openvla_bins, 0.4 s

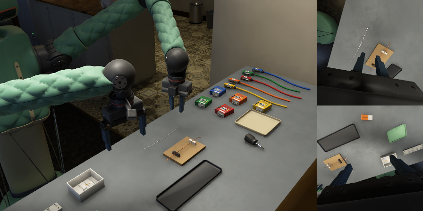R -99 99 941, 3 86 51, -81 33 -50, 110. L 73 9 1253, 3 85 52, 88 22 -41, 30. Camera 807, -3 -86 -51

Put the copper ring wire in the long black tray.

128 128 128 128 128 128 255 151 181 96 130 168 151 70
